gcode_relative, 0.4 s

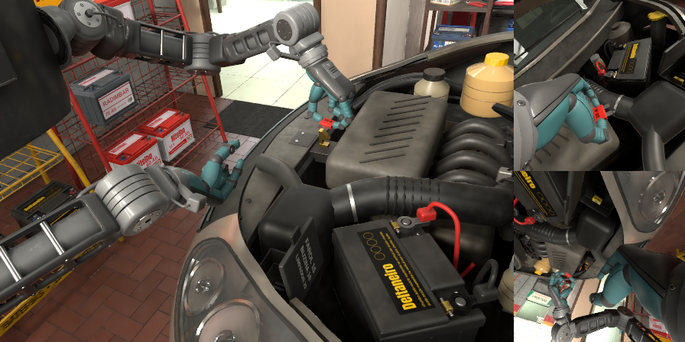R 487 127 979, 11 97 22, -9 23 -97, 19, tips 15 23 125, 15 71 125, 6 44 74, -10 40 66. L 566 377 915, -7 -5 -100, -98 19 6, 15, tips 17 -24 107, 18 -63 109, 6 -45 63, -10 -43 56. Camera 830 -363 1367, -43 69 -58, 88 46 -10

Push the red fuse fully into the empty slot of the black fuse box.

T1 G91 G1 X0.0 Y0.0 Z0.0 A0.0 B0.0 C0.0 S19.5
T2 G91 G1 X-30.7 Y-80.7 Z28.5 A3.4 B2.4 C-5.4 S0.3
